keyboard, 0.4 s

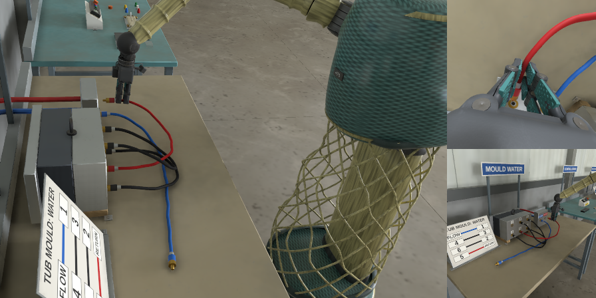R -308 828 1567, -10 99 -2, 28 0 -96, 12. Camera 925, 7 54 84, 99 -12 0

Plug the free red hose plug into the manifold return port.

> a2 f1 s2 x12
